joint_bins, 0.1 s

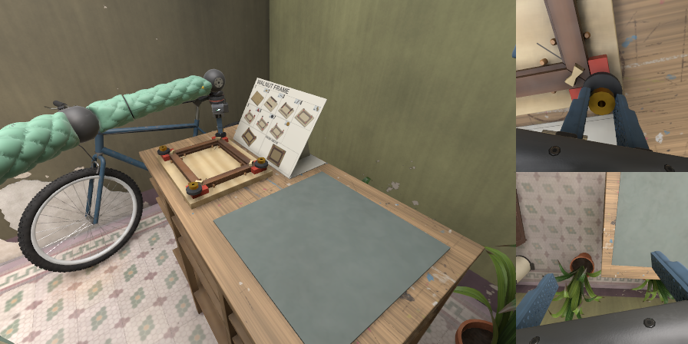R joints 125 61 -92 99 -67 115 -137, 677 -418 482, 0 0 -100, 0 100 0, 110. L joints 79 44 -69 64 -103 97 159, 971 475 79, 0 0 -100, 63 77 0, 28. Torso joints 614. Base. Camera 284 -330 519, 64 55 -54, 64 -77 -3

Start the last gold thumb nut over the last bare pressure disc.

128 128 128 128 128 128 128 255 128 128 128 128 128 128 128 43 128 128 128 128
